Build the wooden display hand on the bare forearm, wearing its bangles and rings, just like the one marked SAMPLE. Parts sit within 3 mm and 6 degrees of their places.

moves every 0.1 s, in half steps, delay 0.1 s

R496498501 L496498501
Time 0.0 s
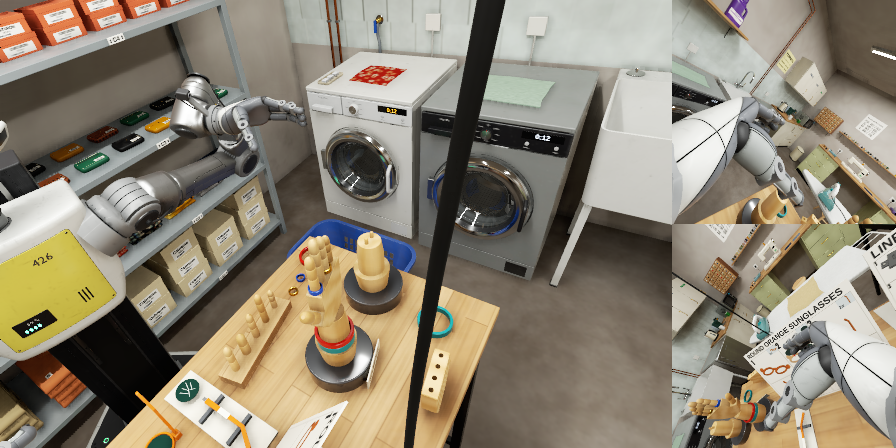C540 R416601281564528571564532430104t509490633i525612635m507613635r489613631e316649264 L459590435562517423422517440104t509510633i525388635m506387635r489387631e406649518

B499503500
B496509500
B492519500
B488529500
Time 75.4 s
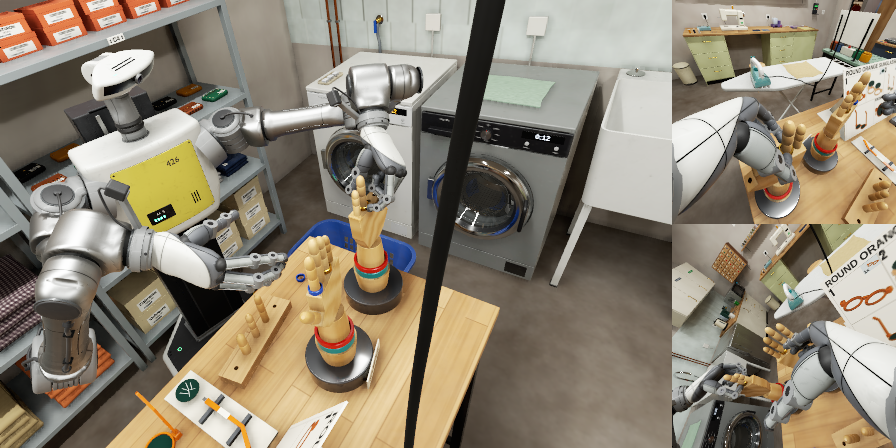C540 R455601366565528571563532430104t509490633i525612635m507613635r489613631e355649349 L499616398453581465430491571009t517467622i519432624m507452573r489455565e503618508

hold
Lt500501500i500499500
Lt500501500i500499500
Lt500501500i500499500
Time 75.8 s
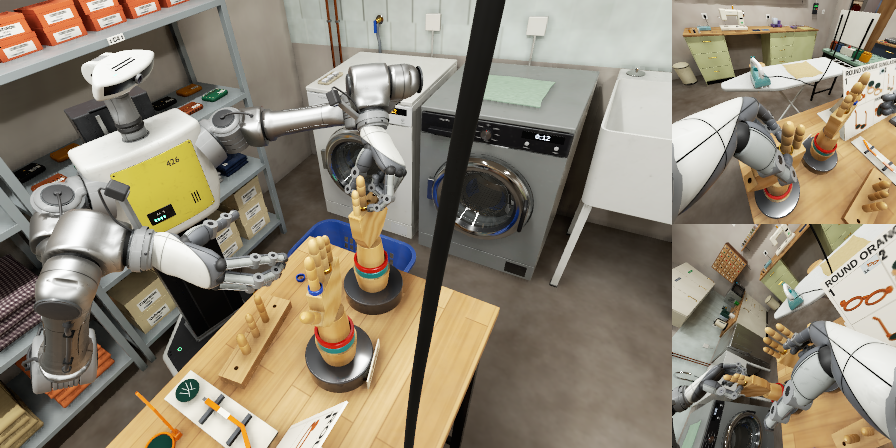C540 R455601366565528571563532430104t509490633i525612635m507613635r489613631e355649349 L499616398453581465430491571011t517468622i518431624m507452573r489455565e503617508

Li500498500m500500501r500500501
Lt500501501i500497502
Lt498507507i498489508m500500502
Lt495521512i497475511m500501504r500501502
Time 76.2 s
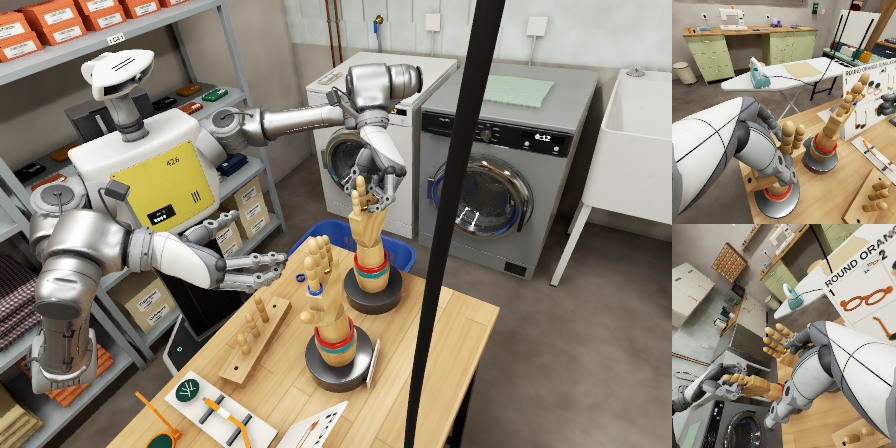C540 R455601366565528571563532430104t509490633i525612635m507613635r489613631e355649349 L499615398453581465430491571014t516470623i518427626m507452574r489455566e503617508

Lt493534510i498469508m500501505r500501504
Lt495531504i500475503m500500505r500501505
Li501484499
Lt499509498
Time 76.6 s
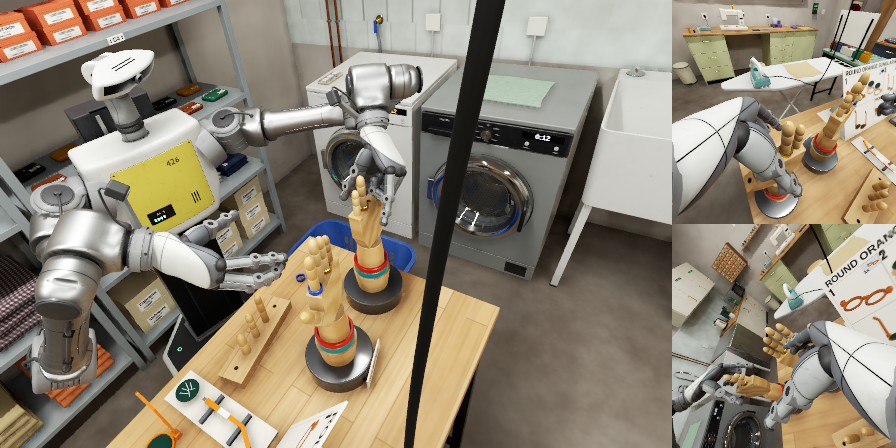C540 R455601366565528571563532430104t509490633i525612635m507613635r489613631e355649349 L499615398453581465430491571065t510504635i516393636m507453579r489456570e503617508

Li500497499
hold
L498484500t501496500i500503500
L498458500t501492500i500506500
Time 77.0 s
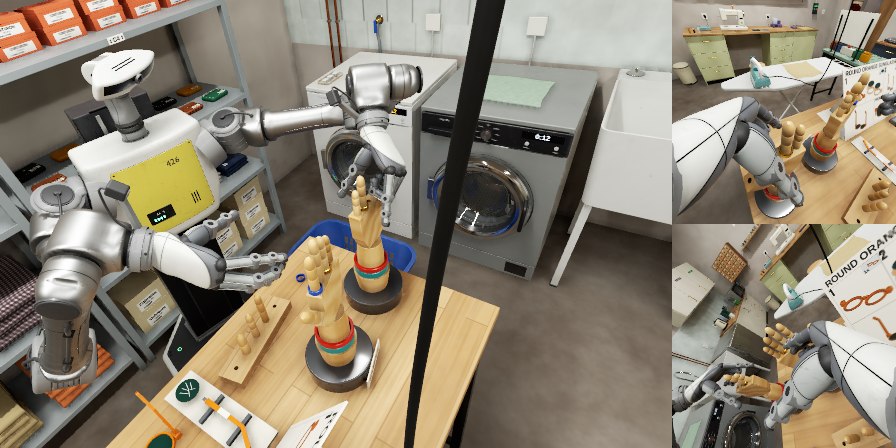C540 R455601366565528571563532430104t509490633i525612635m507613635r489613631e355649349 L499615398453581465430490571072t509510633i516391635m507453580r489456571e503617508

L496432503t502490500i500508500
L495416505t502490500i500507499
L485420508498500500500t502490500i500507499
L469436511t502490501i500509500
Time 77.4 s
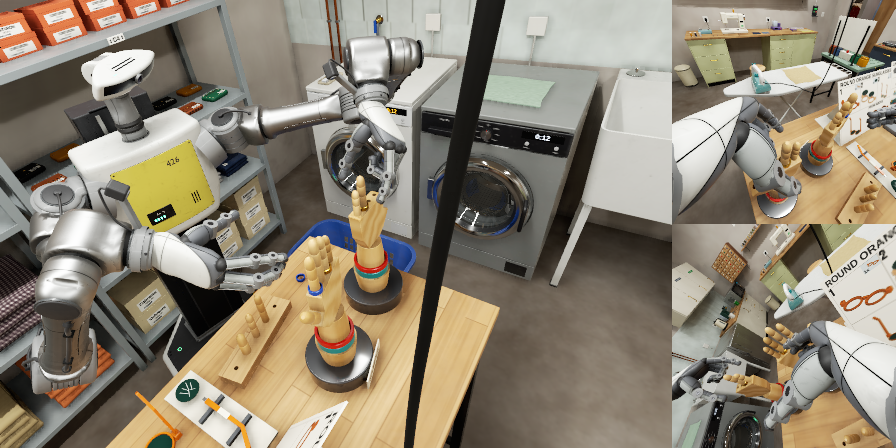C540 R455601366565528571563532430104t509490633i525612635m507613635r489613631e355649349 L499601398453581465430490571054t511497634i516401635m507453580r489456571e502611505

L447462511496500501500t502489500i500510500
L424484506494500503500t502489500i500511500
L407508501491500506500t502490500i500511500
L400530496489500506500t502491500i500511500
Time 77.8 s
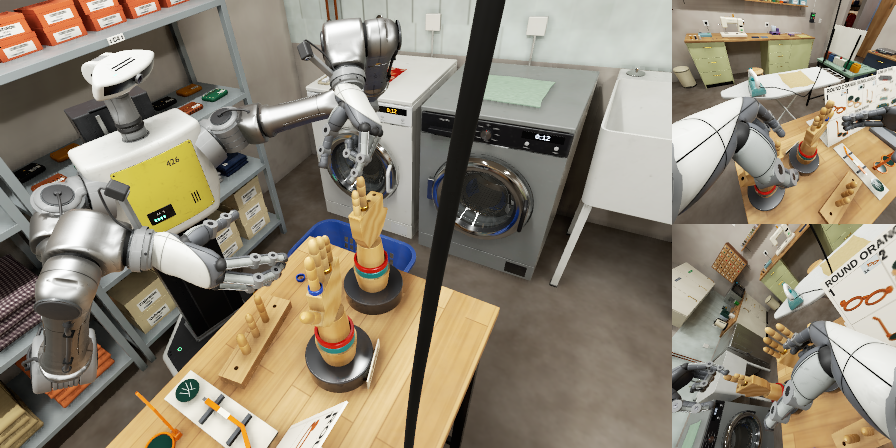C540 R455601366565528571563532430104t509490633i525612635m507613635r489613631e355649349 L487595400452579462430492571034t513484634i516414635m507453580r489456571e501606505

L401550490487500508500t501492500i500511500
L408564485485500510500t501493500i500505500
L418576483485500510500t501494500i500505500
L426584482485500508500t499500500i500504499m500500499r500500499
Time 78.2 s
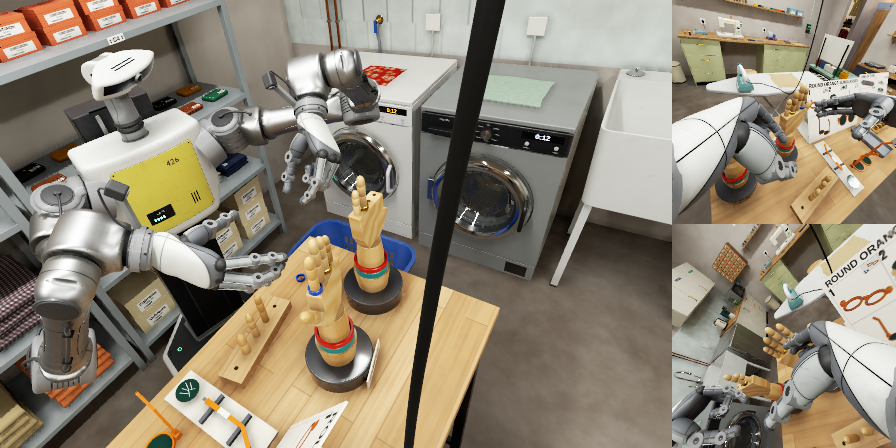C540 R455601366565528571564532430104t509490633i525612635m507613635r489613631e355649349 L467606397449573454430495571020t514474634i517424635m507453580r489456571e503613507

Re502502502 L434592480485502508500i500501500m500501500r500501500e503576495
L442596481485502510500t500499500i499501500
L450600480485500510500t500497500i500502500
L456600481485500508500t501492499i501507499m500500497r500500497
